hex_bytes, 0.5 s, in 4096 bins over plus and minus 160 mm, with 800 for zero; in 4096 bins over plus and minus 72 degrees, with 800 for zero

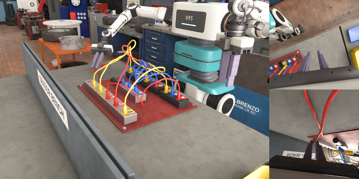R -224 393 1196, -19 52 -83, 98 1 -22, 13. L 333 293 737, 0 100 0, 32 0 -95, 30. Base. Camera 1342, 0 41 91, 100 -1 0

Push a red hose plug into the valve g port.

4C1A445F86819D66BEFFB800800800800800800C4E800800800
